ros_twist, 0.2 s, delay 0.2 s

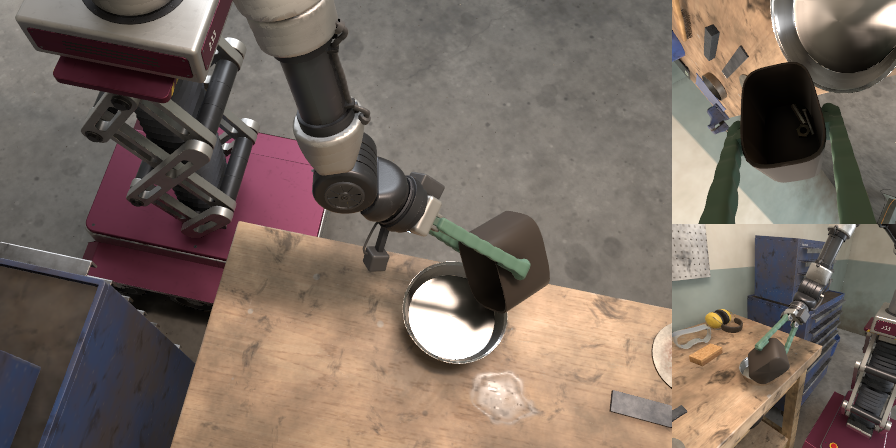R 630 -309 126, 79 -3 -61, -56 38 -74, 80. Camera 484 -634 932, -8 38 -92, 98 21 0

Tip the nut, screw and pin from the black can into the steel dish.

twist: {linear: {x: -0.026, y: -0.028, z: -0.020}, angular: {x: 0.42, y: -0.48, z: -0.14}}
gripper: {position: 0.071}
